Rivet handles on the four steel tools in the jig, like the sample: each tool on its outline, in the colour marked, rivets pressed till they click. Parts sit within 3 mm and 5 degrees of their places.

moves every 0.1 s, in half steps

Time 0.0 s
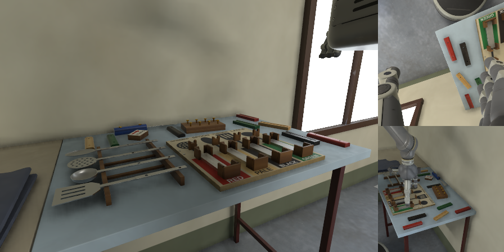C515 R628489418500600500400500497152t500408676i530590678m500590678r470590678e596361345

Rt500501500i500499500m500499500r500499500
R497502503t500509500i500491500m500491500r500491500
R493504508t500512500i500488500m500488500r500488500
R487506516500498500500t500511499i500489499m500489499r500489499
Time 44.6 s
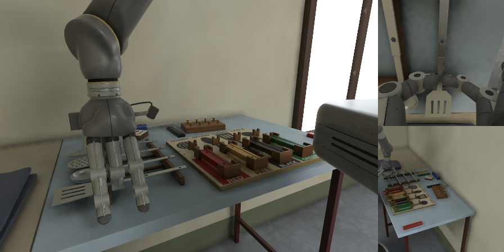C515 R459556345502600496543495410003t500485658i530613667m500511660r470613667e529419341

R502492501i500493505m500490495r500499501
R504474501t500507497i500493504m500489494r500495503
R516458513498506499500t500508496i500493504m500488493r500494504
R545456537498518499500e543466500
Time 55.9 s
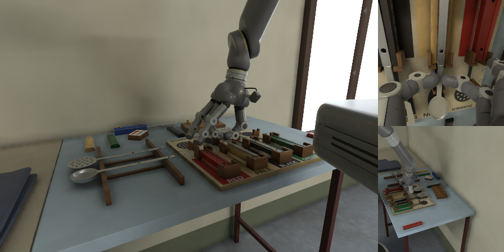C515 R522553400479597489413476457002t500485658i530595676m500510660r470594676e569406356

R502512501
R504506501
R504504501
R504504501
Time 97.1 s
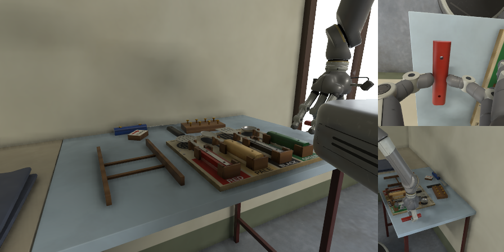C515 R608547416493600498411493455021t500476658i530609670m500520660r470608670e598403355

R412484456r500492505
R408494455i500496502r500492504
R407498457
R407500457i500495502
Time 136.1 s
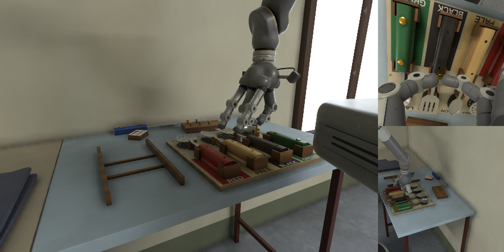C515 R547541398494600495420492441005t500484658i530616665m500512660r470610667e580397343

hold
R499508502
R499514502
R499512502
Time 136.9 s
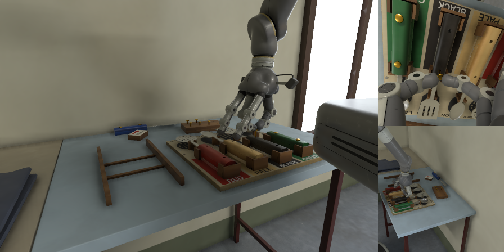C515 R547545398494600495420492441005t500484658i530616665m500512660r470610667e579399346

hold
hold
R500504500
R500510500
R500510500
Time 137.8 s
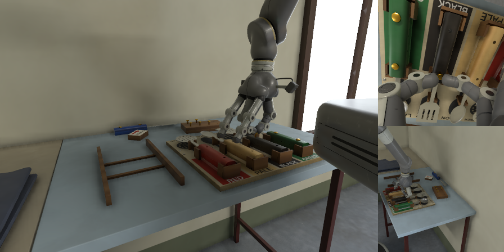C515 R547547398494600495420492441005t500483658i530615665m500512660r470610667e578400348

R500492500t500496500m500504500
R498478506t500496500i500504497m500507500r500506496e498494482
R493466517i500506495r500509494
R478472545i500507494m500503500r500509494
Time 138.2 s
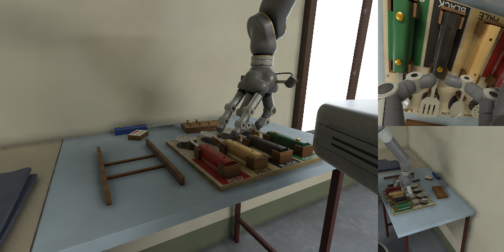C515 R546543400494600495420492441014t500480658i530619662m500518660r470615664e578399345

R466488575r500508495
R460502590i500503497r500506495
R460506590i500502498
R459506587
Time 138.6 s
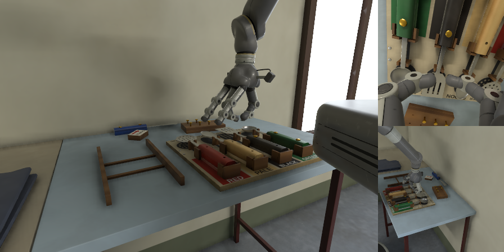C515 R538542418494600495420492441016t500479658i530624658m500518660r470623658e574405357

R458508589r500502499
R460508590
R461508588
R461508588e469554550
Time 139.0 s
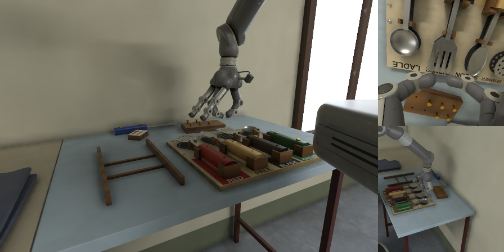C515 R529543437494600494420492441016t500479658i530624657m500518660r470625657e569417370

R458508589e468560548
R458510584e470564548
R464514580
R474520559
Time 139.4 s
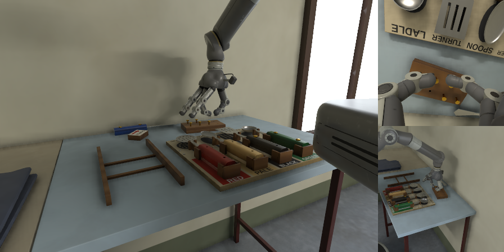C515 R520546456494600494419492441016t500479658i530624657m500518660r470625657e562432381

R484524535
R492514514
R499504504
hold
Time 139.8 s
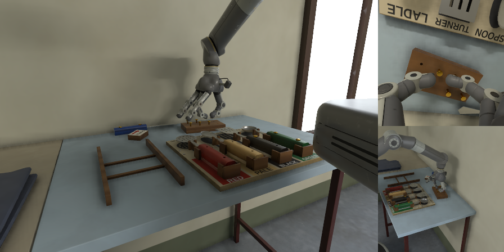C515 R517549461494600495420492441016t500479658i530624657m500518660r470625657e560438384

hold
hold
R500512500
R500522500
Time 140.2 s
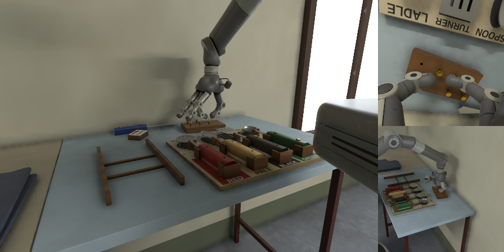C515 R517550461494600495420492441016t500479658i530624657m500518660r470625657e560438385

R499518502
R500508500
hold
hold
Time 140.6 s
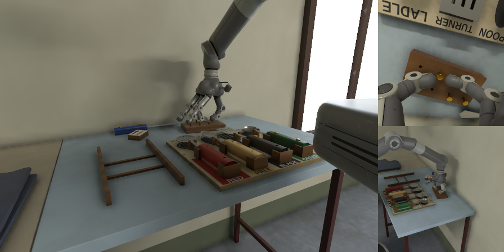C515 R517553461494600495420492441016t500479658i530624657m500518660r470625657e560439385

R500500500
Rt500505500m500495500
hold
Rt500505500m500495500
R500500500t500504500m500494500
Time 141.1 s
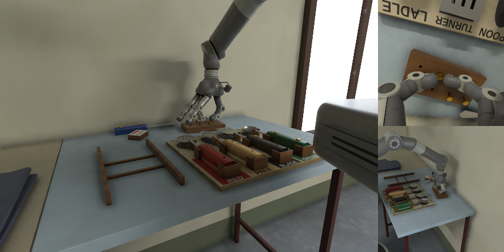C515 R517553461494600495420492441007t500483658i530624657m500514660r470625657e560439385

Rt500504500m500495500
Rt500501500m500498500
Rt500500498i500498502m500497497r500498502
Ri500494505m500496497r500495504
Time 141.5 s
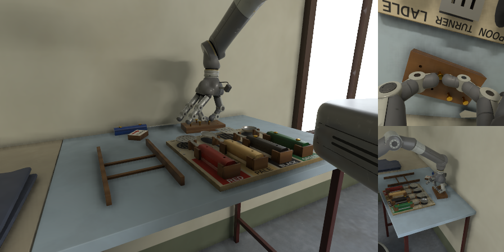C515 R517553461494600495420492441004t500484658i530624657m500512661r470625657e560439385

R500496500t500502498i500493506m500495497r500494505
R500484500t500503499i500492506m500496499r500495504
R501472496i500492506r500493505
R504460491
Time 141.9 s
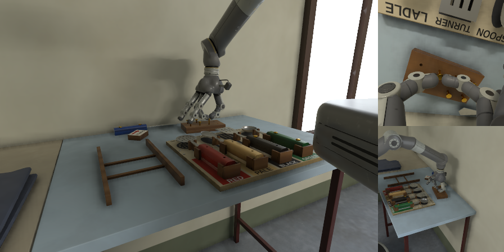C515 R517550461494600495420492441004t500484658i530615664m500511661r470618663e561437384

R514458469i500496503m500496498r500494505
R533468433
R543480409
R547486403i500499501r500501499
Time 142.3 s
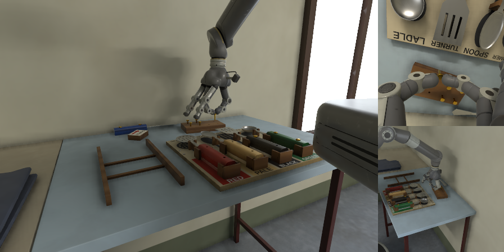C515 R523543448494600496420492441004t500484658i530611667m500511661r470612667e566423375

R547492403r500503497
R545492402
R545492402r500499501
R545492402r500496503e522450433
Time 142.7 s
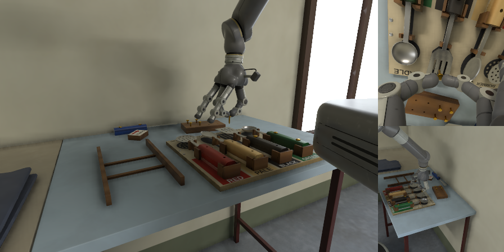C515 R534541426493600496420492441004t500484658i530611668m500511661r470615665e573409361

R545492404e520456433
R545492404r500499500e523458432
R547492403r500499500
R547492403
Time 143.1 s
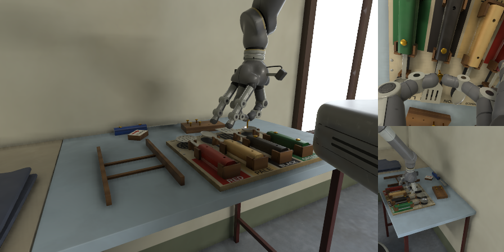C515 R544539404493600496420492441004t500484658i530611668m500511661r470611667e578399345

R545494404
R544496406
R539504419
R527516442
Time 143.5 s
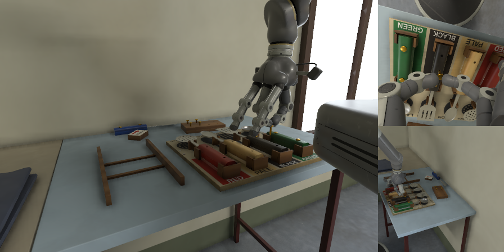C515 R554539384493600496420492441004t500484658i530611668m500511661r470610668e583393330

R514518469
hold
hold
R500500500
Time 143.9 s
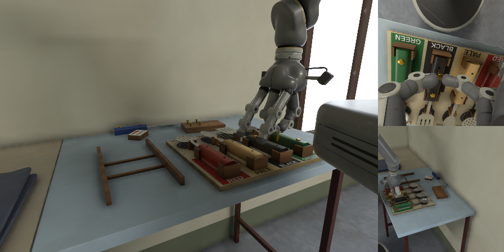C515 R556541380494600495420492441004t500484658i530611668m500511661r470610668e583393329

hold
R500504500
R498508499
R497512501
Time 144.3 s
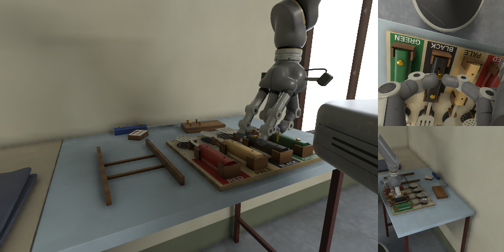C515 R555542380494600495419492441004t500484658i530611668m500511661r470610668e583393330

R499512502
R500510500
R501510498
R500508500
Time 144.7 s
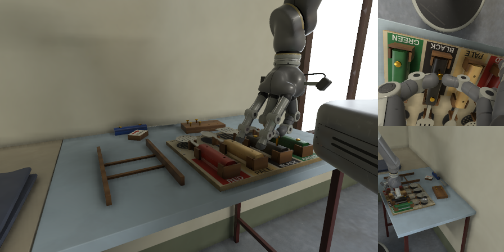C515 R555544380494600495420492441004t500484658i530611668m500511661r470610668e582394333

hold
hold
hold
R500506500
R500512500
